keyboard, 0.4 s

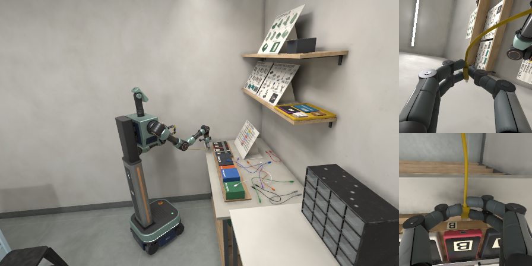R 22 945 2012, 8 99 10, -13 -9 99, 5, tips 0 -13 129, 12 9 130, -12 11 131. L -328 704 2075, 68 -68 -26, 67 73 -15, 3, tips 0 12 145, 12 -8 146, -12 -8 146. Base. Camera 1800, -3 35 93, 100 8 0

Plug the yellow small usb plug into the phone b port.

R> d10 r1 x5 L> x3
